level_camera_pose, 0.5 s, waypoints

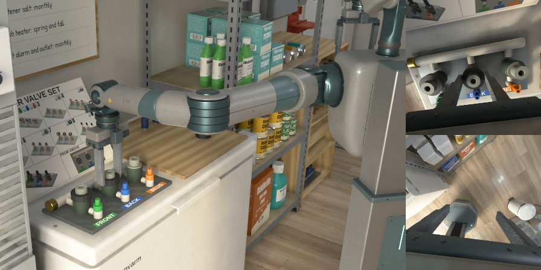R 600 529 2076, 0 100 0, 97 0 23, 128. L -248 769 1451, 0 100 0, 58 0 82, 58. Base. Camera 1691, 1 40 92, 100 -4 0
R650632769500600500597500523128 L438692613500600500558500582058 B500500500

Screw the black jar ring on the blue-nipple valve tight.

L438692613500600500599500483056
